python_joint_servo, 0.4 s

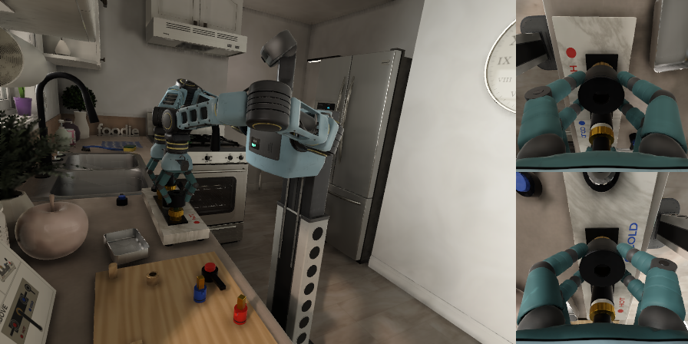R joints 119 43 -122 116 -76 72 68, 423 -157 113, 1 0 -100, -100 6 -1, 33, tips 19 -24 130, 19 25 131, -19 27 131, -19 -26 131. L joints 108 22 -108 101 -76 77 71, 435 33 119, 0 0 -100, 100 -6 0, 37, tips 19 26 130, 19 -27 131, -19 -26 130, -19 24 130. Torso joints 753. Base. Camera 677 818 412, -54 -81 -24, -84 53 9
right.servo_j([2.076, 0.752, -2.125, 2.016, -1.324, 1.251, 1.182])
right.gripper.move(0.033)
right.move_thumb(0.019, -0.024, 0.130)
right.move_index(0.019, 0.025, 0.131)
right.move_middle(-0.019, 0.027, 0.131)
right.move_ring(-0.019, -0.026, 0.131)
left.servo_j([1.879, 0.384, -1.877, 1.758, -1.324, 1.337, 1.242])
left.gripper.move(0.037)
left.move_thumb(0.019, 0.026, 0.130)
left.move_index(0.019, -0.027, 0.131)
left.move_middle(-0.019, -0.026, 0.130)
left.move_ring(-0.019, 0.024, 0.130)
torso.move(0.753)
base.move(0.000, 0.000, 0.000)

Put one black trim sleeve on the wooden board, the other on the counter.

right.servo_j([2.058, 0.716, -2.091, 1.848, -1.272, 1.306, 1.055])
right.gripper.move(0.018)
right.move_thumb(0.019, -0.011, 0.127)
right.move_index(0.019, 0.002, 0.123)
right.move_middle(-0.019, 0.003, 0.123)
right.move_ring(-0.019, -0.002, 0.122)
left.servo_j([1.940, 0.613, -1.909, 1.916, -1.328, 1.360, 1.166])
left.gripper.move(0.022)
left.move_thumb(0.018, 0.011, 0.126)
left.move_index(0.019, -0.003, 0.122)
left.move_middle(-0.019, -0.003, 0.122)
left.move_ring(-0.019, 0.001, 0.122)
torso.move(0.754)
